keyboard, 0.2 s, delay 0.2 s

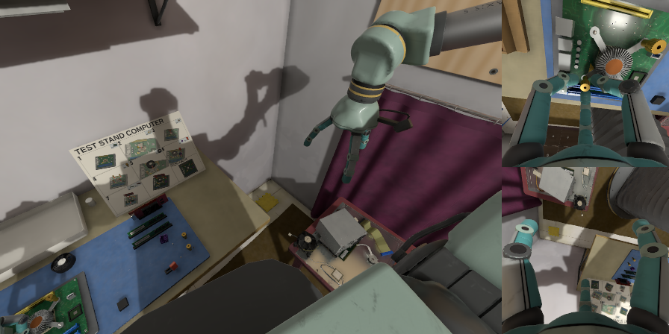R 220 330 374, 0 100 0, -90 0 -43, 142, tips 0 -82 147, 71 41 147, -71 41 147. L -536 613 22, 0 100 0, 15 0 99, 22, tips 0 18 146, 17 -10 146, -17 -9 147. Base. Camera 1476, 0 71 70, 100 0 0

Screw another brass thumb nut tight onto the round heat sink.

L> e3 x22 thumb 0 -3 0 index -2 2 0 middle 3 1 0
